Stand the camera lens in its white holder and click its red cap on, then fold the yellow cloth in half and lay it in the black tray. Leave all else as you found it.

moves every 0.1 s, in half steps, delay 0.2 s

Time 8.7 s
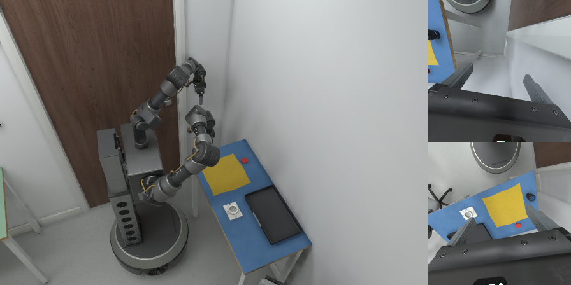C550 R507873555500600500474500597110e506807492 L495893675500600500475500597110e468803617

hold
R500496500 L500496500
R500484500e500484500 L500484500e500484500
R500468500e500468500 L500468500e500468500
R499452498e500454500 L500452500e500454500
R499444498e493446500 L499442498e494450499
R500442500e489444498 L500442500e494448499
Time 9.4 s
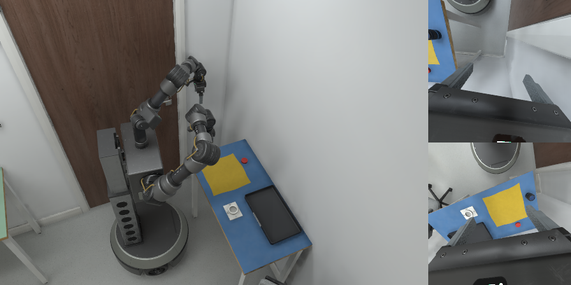C550 R507868555500600500474500597110e505801492 L495888675500600500475500597110e468798617

R500450500e496450501 L499450498e497452499
R500454500e497454499 L500456500e500454500
R500456500e503458501 L500456500e502456499
R500456500e503458501 L500456500e503456501
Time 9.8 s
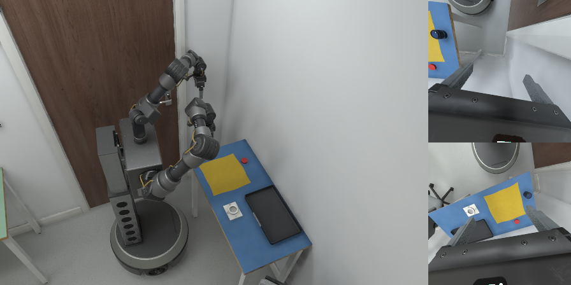C550 R506858555500600500474500597110e504791492 L495878675500600500475500597110e467788616

R500456500e500456500 L499454498e500454500
R500454500e500454500 L500454500e500454500
R499462498e507460500 L500462500e504458502
R499476498e513474501 L500478500e508470502
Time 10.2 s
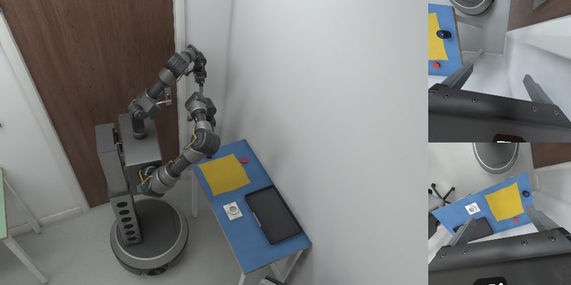C550 R507849555500600500474500597110e504782492 L495869675500600500475500597110e467779616

R500492500e507488500
Re503498501
hold
hold
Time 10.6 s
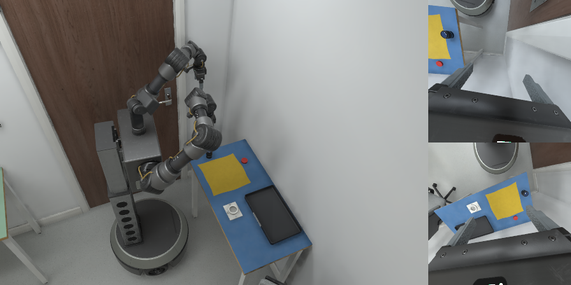C550 R507845555500600500474500597110e506779492 L495865674500600500475500597110e468775617

hold
B499500499
B490500492
B475500479
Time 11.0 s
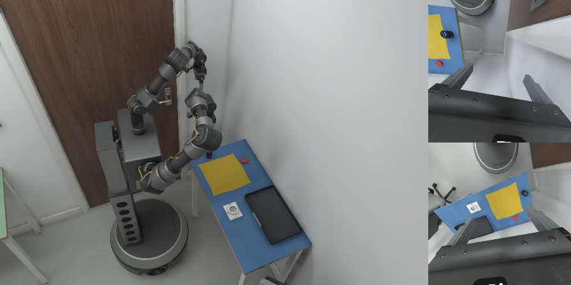C550 R506845555500600500474500597110e506779492 L495865675500600500475500597110e468775617

B461501466
R486494490 L487490492 B453502459
B453502460
B460501468
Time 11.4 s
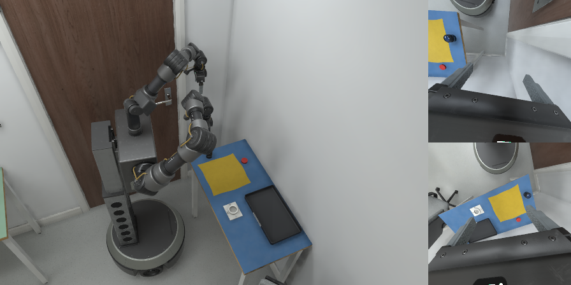C550 R494845544500600500483500598110e488779481 L493865664500600500483500599110e461775608

R507502507 B476500481
B492500490
L510508508 B500500486
B501500472
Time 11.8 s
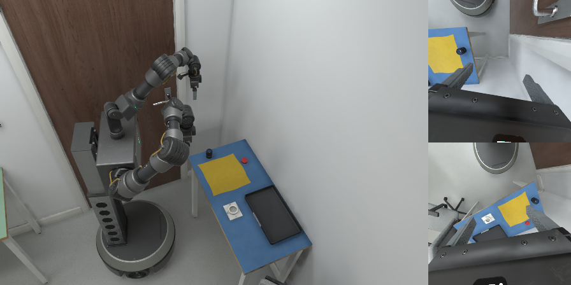C550 R481844535501600500489500599110e472779473 L488864655501600500489500599110e454775602

L501498494 B501500455
B500500442
R494498492 B500500434
L502500499 B500500428
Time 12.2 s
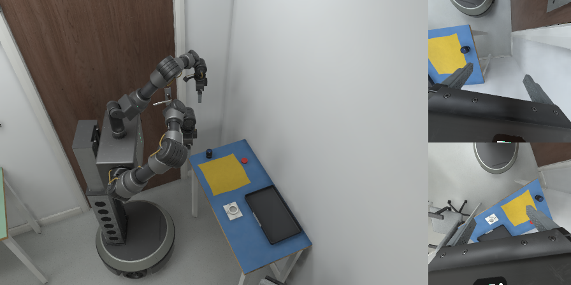C550 R483845527500600500499500600110e465779464 L501865646500600500499500600110e462775594

L504502499 B500500426
B500500428
B500500433
B500500442
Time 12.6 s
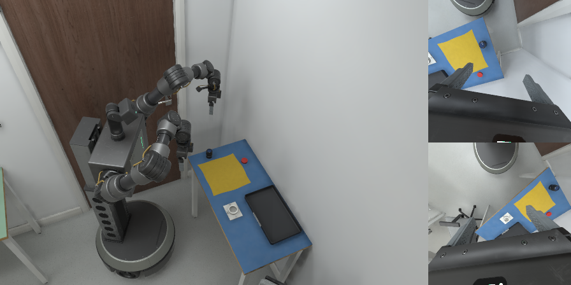C550 R479845506500600500519500598110e448779449 L522865619500600500520500598110e472775577

B500500453
L499500506 B500500468
L500502507 B500500483
R502500506 L500502507
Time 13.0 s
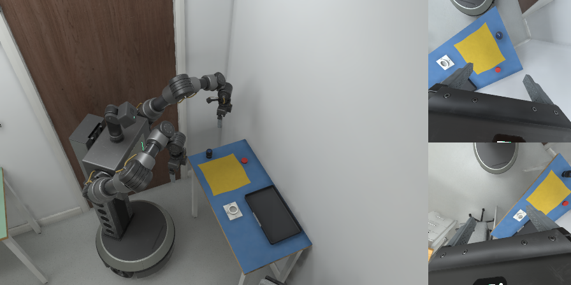C550 R472845492500600500535500594110e435779441 L532865596500600500535500594110e477775564

R501498504 L499500506
hold
hold
hold
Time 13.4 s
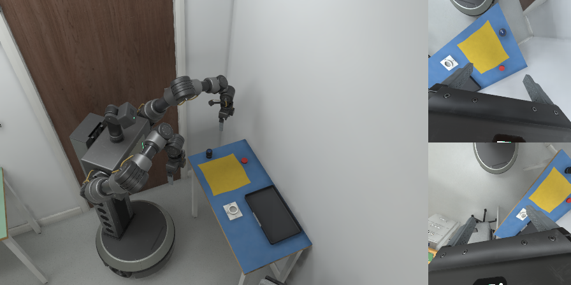C550 R472845491500600500536500593110e434779441 L533865595500600500537500593110e477775564

hold
hold
hold
hold
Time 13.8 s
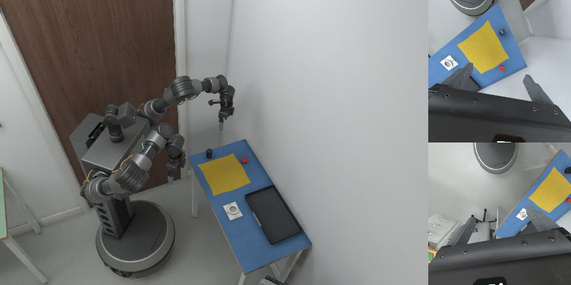C550 R472845491500600500536500593110e434779441 L533865594500600500536500593110e477775564

L506500508502498496500
L519498524506496488500
L537494547511492478500
L553484577518490466500
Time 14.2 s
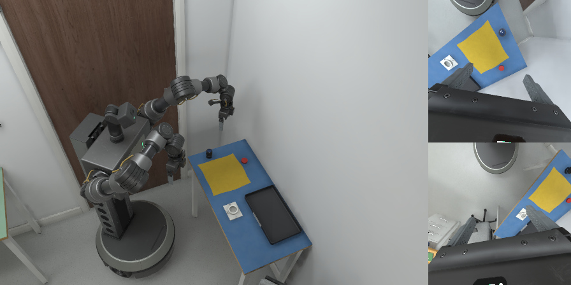C550 R472845491500600500536500593110e434779441 L534865596502600501536499593110e477775563

L565472606525490456500
L569452632537490448500
L567422658548490443500
L554388674561492441500e506512481
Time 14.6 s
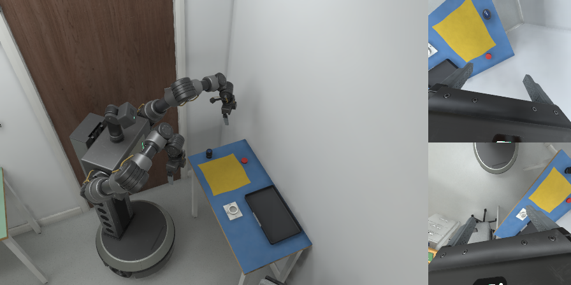C550 R472845491500600500536500593110e434779441 L545861612525596514527479594110e479777562

L536356676574496442500e505512479
L514324668584498445500
L489304646588498452500
L470292615591498459500
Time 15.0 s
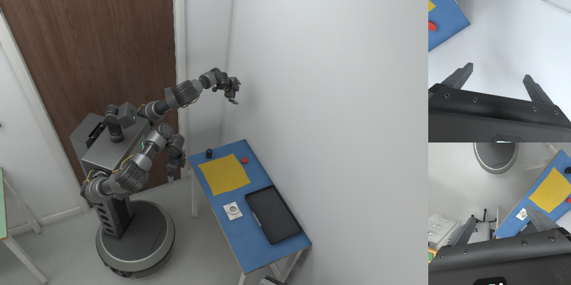C550 R472845491500600500536500593110e434779441 L555834649558560555504430571110e481779559

L456294584591496469500
L449310550583496477500e505516479
L449338525574496483500e503512483
L454370507560496488500
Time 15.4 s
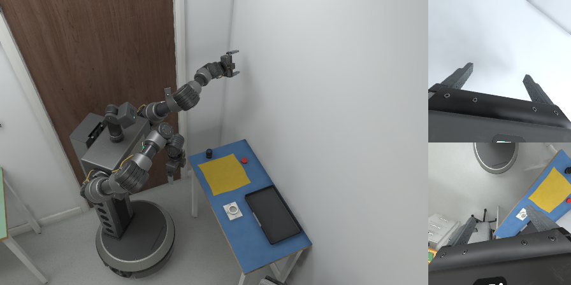C550 R472845491500600500536500593110e434779441 L549799666565512575486405528110e482783555

L464406501543496492500
L479446498525498495500
L491478497512498496500
hold
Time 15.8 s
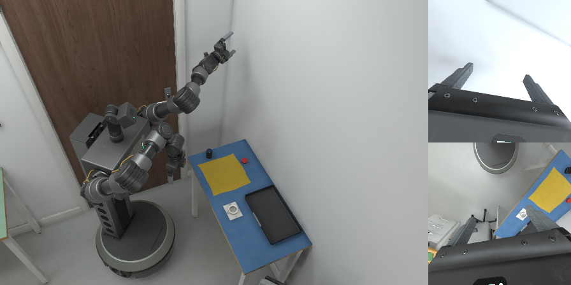C550 R472845491500600500536500593110e434779441 L541776668563480575479403492110e482784553

hold
hold
L498498501
hold
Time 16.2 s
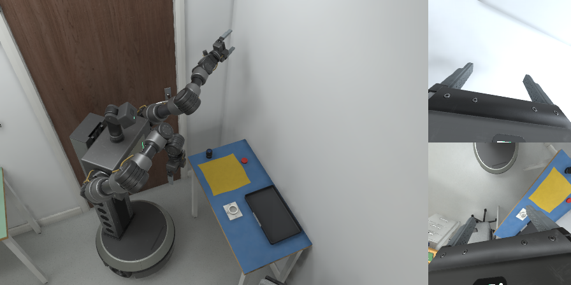C550 R472845491500600500536500593110e434779441 L540775667563477574478403489110e483785552

hold
L496500505501498502500
L490498514504496502500
L479494526508492502500
L467488540514486503500e532520519
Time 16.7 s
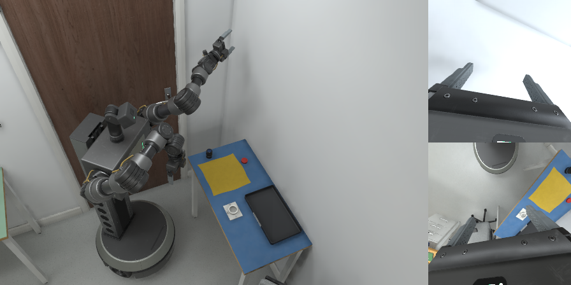C550 R472845491500600500536500593110e434779441 L539774668562477575479403488110e483784553

L455482551519480504500e546530522
L444476556526476506500e556540529
L434466555532472507500e559546537
L425454549540470512500e566556542
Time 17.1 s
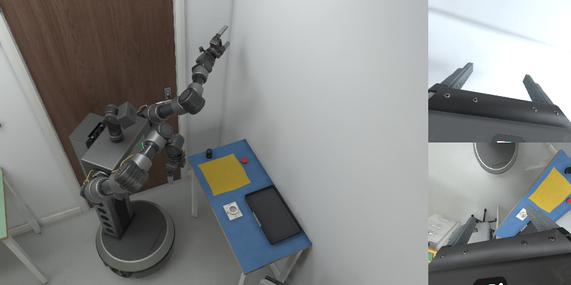C550 R472845491500600500536500593110e434779441 L531771678553469579484405473110e491789557

L418440537545468515500e570566552
L418428518554464521500e574576558
L425416493560462527500e573588564
L440406462566462532500e569598572
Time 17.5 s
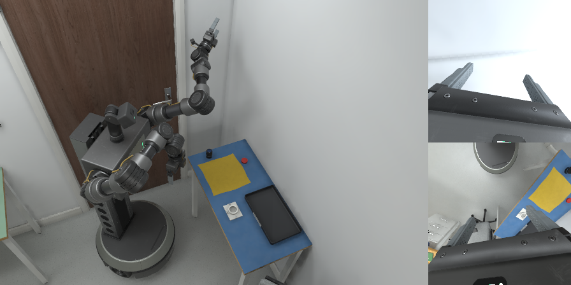C550 R472845491500600500536500593110e434779441 L516760685541451577502416445110e504801567

L458402429573462539500e564610579
L488408394578462546500e556618585
L521420362582462555500e546622592
L560444333584464561500e534624598
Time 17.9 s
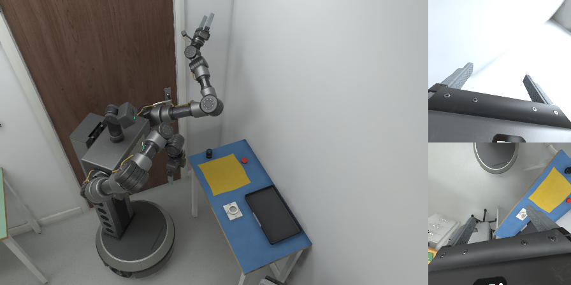C550 R472845491500600500536500593110e434779441 L507742673540429558537455419110e516820581

L598480314585464568500e522624599
L631524303587462574500e508624606
L654574304588460578500e495616605
L664620315588462578500e482602600
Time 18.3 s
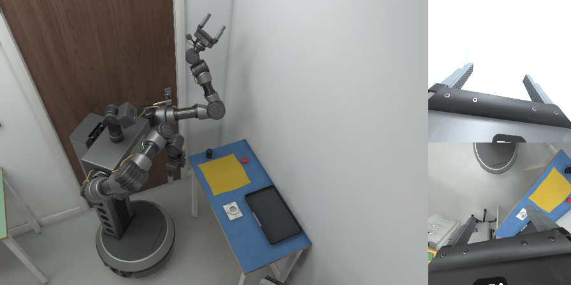C550 R472845491500600500536500593110e434779441 L524737639562427529563524426110e520845601

L651652335583464571500e474588589
L631670352579468562500e468572578
L605676367574476551500e468556563
L583682384568482543500e466544557
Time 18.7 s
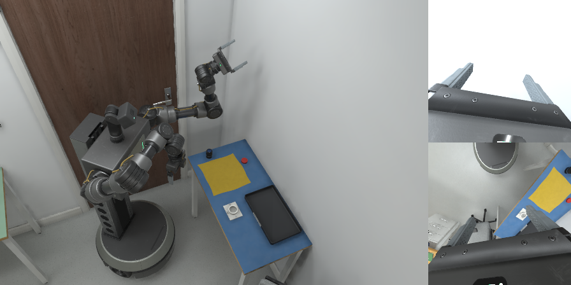C550 R472845491500600500536500593110e434779441 L553764607587453514549583472110e514863624

L567690403564486541500e467542552
L557700424560490538500e467538547
L546704447555492537500e467532544
L530702470551492535500e462528548
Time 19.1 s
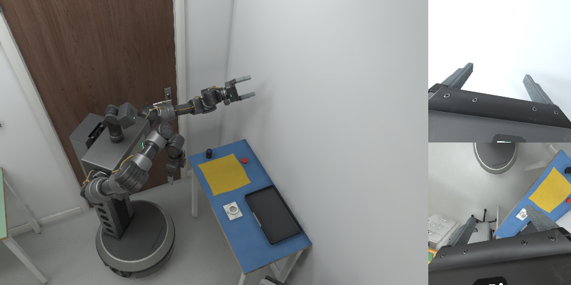C550 R472844491500600500536500593110e434779441 L567801588596474508525595517110e507869637

L518692488545492534500e463524545
L508680502542492532500e465520541
L501660512535494529500e466516538
L492642517531496527500e467512537
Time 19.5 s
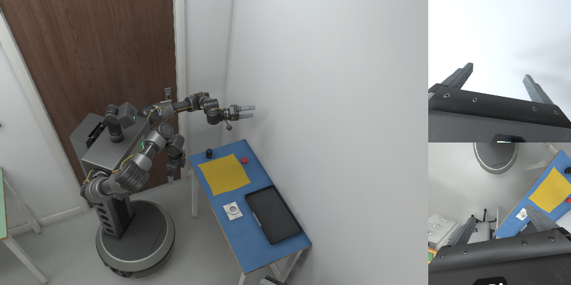C550 R472845491500600500536500593110e434779441 L570842585599495509500586550110e499871647

L488620521526496523500
L488594521521496517500
L490568517513498513500
L494544512508498509500
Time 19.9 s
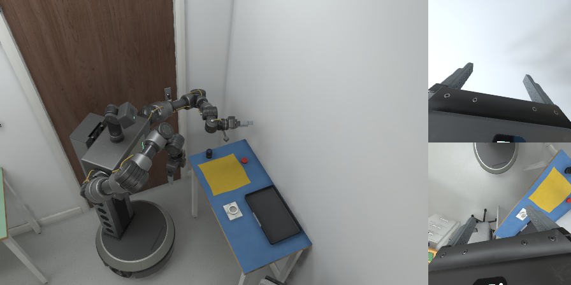C550 R472845491500600500536500593110e434779441 L568862588599506512488577563110e494873653

L496524505
hold
L500502500501500502500
hold
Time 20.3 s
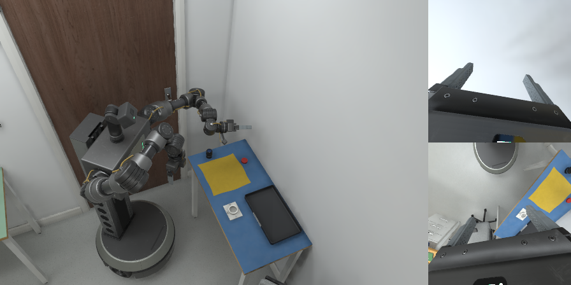C550 R472845491500600500536500593110e434779441 L567868590599510513484574566110e492873654

hold
hold
L500498493502502499500
L500502483508508502500e504488499
L501508466515516504500e506484498
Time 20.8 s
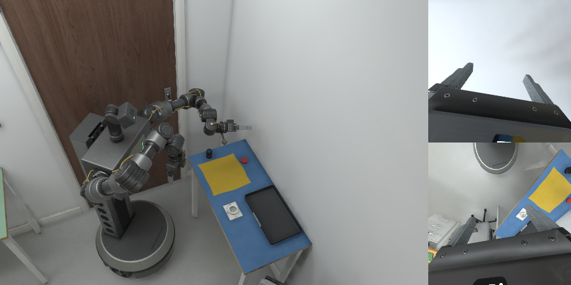C550 R472845491500600500536500593110e434779441 L567868590599510513484573566110e492874654

L499516452523524509500e507482500
L496522437531532510500e512478496
L492532428538540513500e517470493
L486544420546546514500e520464494
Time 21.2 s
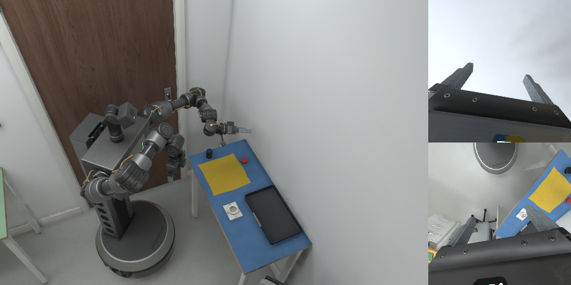C550 R472845491500600500536500593110e434778441 L567870583599513502490564576110e494870654

L477556421553552517500e513460494
L466570429558556521500e512456496
L455580441562558523500e512450496
L446590460566558525500e512446496
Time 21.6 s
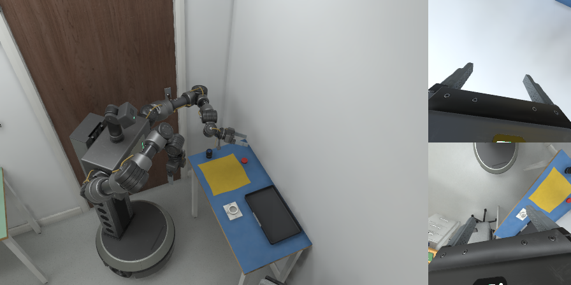C550 R472845491500600500536500593110e434779441 L564879567594525478512537592110e497863652

L437596483568558528500e508442497
L429598510568556531500e506440501
L423594536565554535500e499440503
L419588558563550539500e492444503
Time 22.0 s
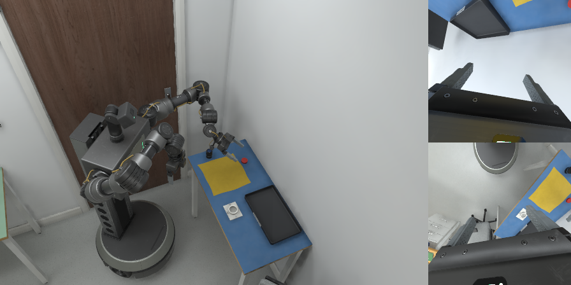C550 R472845491500600500536500593110e434778441 L553897561575554462546500589110e499852651

L416574575559546540500e492444506
L415562588553540541500e491448504
L417548594548534542500e491448504
L420534596543526541500e491456501
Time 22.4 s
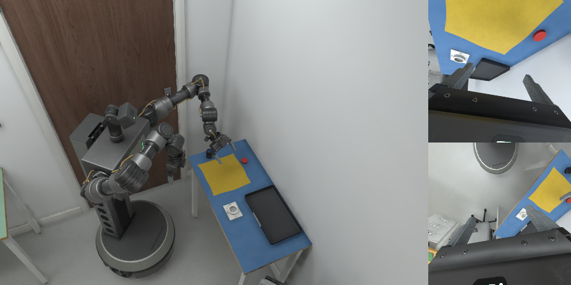C550 R472845491500600500536500593110e434779441 L537914573545584470575482564110e497842653

L424522591536522538500e489462502
L432510581529516536500e489466505
L441504570523512530500e489470505
L454500553517508525500e492476503
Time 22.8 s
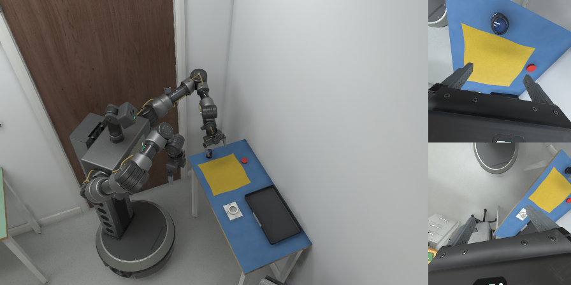C550 R472845491500600500536500593110e434779441 L521920591517598489589490545110e494834654

L466498538512506518500e493484505
L480498521508504512500e498490501
L491498508e501494497
hold
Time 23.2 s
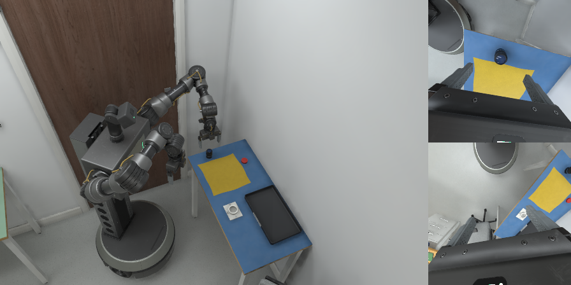C550 R472845491500600500536500593110e434779441 L513920601501600499592499539110e493831655

L500500500
hold
hold
R502522492500512500500e502506489 L503520501500500500486
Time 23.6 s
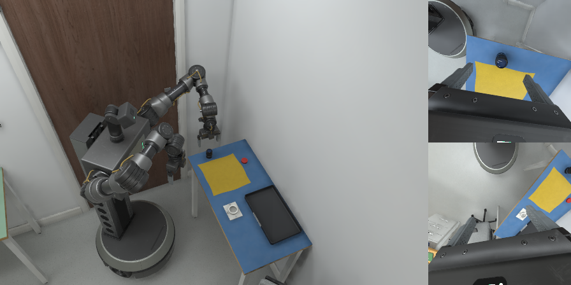C550 R472845491500600500536500593110e434779441 L512920602500600500592500539110e493831655

R501544484500524500500e501510477 L507544500500500500462
R503562476500534500500e501514470 L512570499
R505570472500538500500e500512471 L513582498500500500466e519552492
R504574471500540500500e499512474 L509584499e515566497
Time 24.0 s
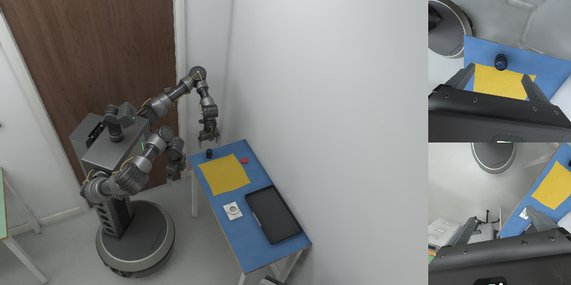C550 R472852489500600500548500588110e435780438 L513927602500600500592500539088e495834653

R502574472500540500500e506518474 L503576501497500499493e509560499
R502574472502542499500e517530469 L501562502e506548498
R502574472502542499500 L500550500499500498460e505540497
R504574471500542500500 L500530500502500499460e503526501
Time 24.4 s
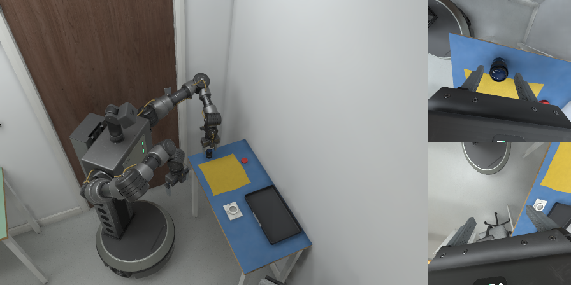C550 R473866483500600500571500571110e436784432 L515943602499600500592501539066e498845652

R504574471500540500500 L499512498500500500460
R502574472500540500500 L500500500500500500460
R502574472500540500500
R502574472500540500500
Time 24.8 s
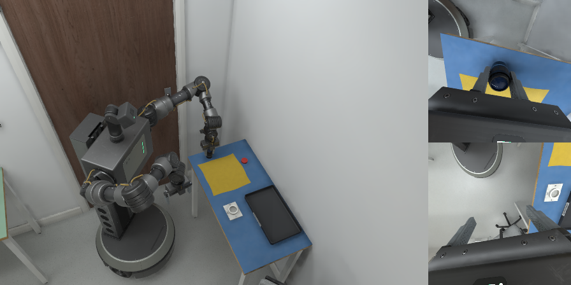C550 R474881477500600500588500548110e442793426 L515946602500600500592500539040e498848652

R504574471500540500500
R503574473500540500500
R503574473499542498500
R503574473499542498500
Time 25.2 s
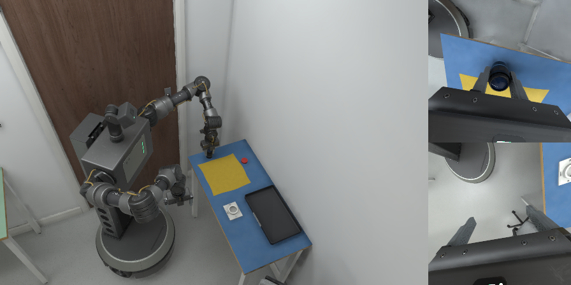C550 R474896472499600500597500522110e447804421 L515946602500600500592500539040e498848652

R504574471500540500500
R504572471500540500500e512552479
R502572472500540500500e510548483
R502566474499536498500e509546484
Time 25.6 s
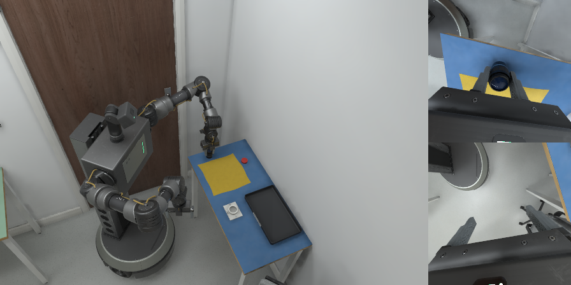C550 R475912466499600500600501491110e450815417 L515946602500600500592500539040e498848652

R502554479499530498500
R502532489
R501512494502508499500
hold
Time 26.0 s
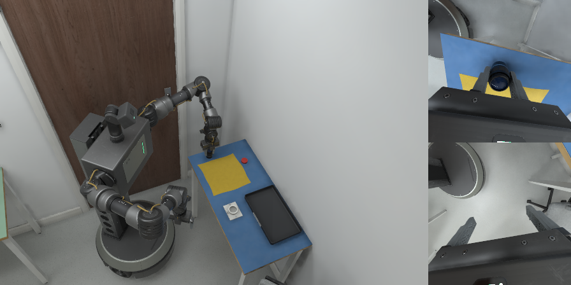C550 R476922462500600499597500474110e452823415 L515946602500600500592500539040e498848652

R498498501500500500500
hold
hold
L500476500
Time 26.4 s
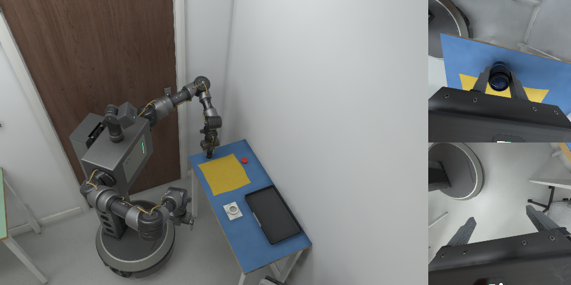C550 R476922462500600500596500473110e452823414 L515946602500600500592500539040e498848652

L501454494
L510438469
L519440439
L530460409500500500500
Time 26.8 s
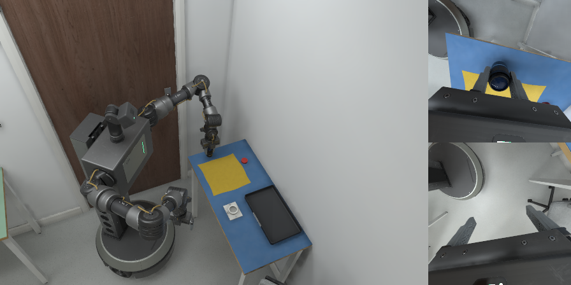C550 R476921462500600500596500473110e452823414 L515939600500600500592500539040e498845652

L536482393e562478404
L537498387e562484392
L538500386e555488387
L537498387
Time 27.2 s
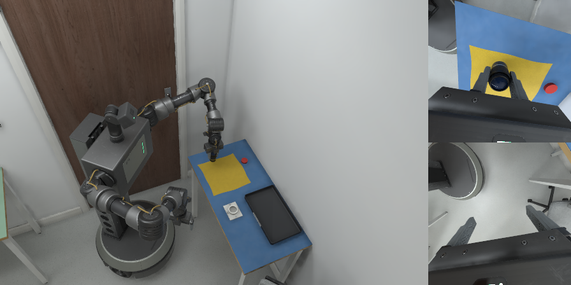C550 R476922462500600500596500473110e451823414 L522934581500600500592500539040e510840634

L537498387
L537498387
L537498387
L537498385
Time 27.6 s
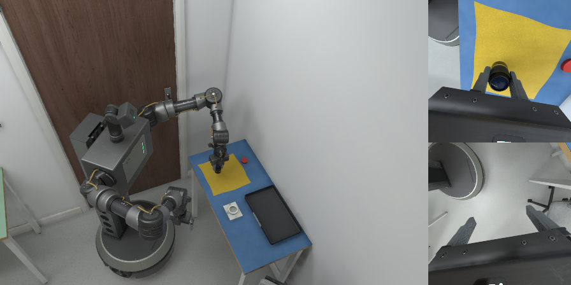C550 R476922462500600500596500473110e452823414 L529935559499600500592501539040e518840613

L535498386
L537498387e504500383
L537498387e497498379
L537498387
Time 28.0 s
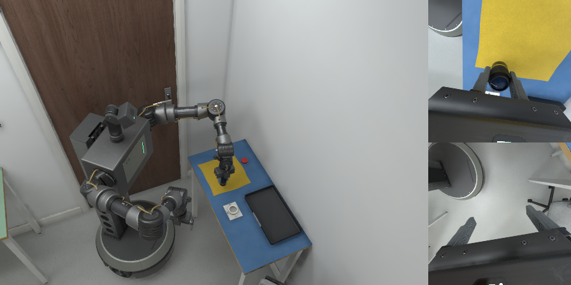C550 R476922462500600500596500473110e452823414 L536934536499600500592501539040e521841590

L537500387
L536506393
R500500500 L535512399
L528514417
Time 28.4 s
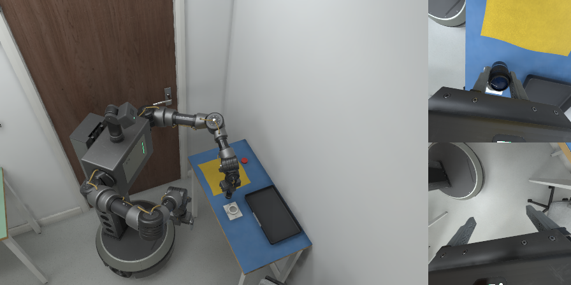C550 R476922462500600500596500473110e452823414 L544935512499600500592501539040e517843565

L520514440
L512508468
hold
hold
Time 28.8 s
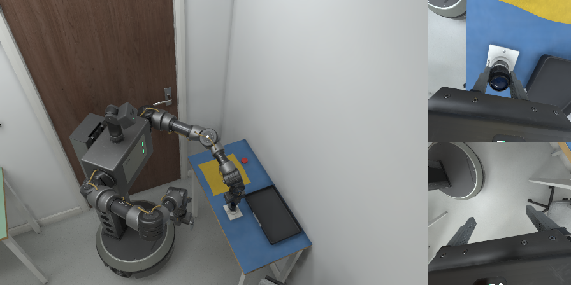C550 R476922462500600500596500473110e452823414 L548937501500600500592500539040e510849547

hold
hold
L502502503
L503506508
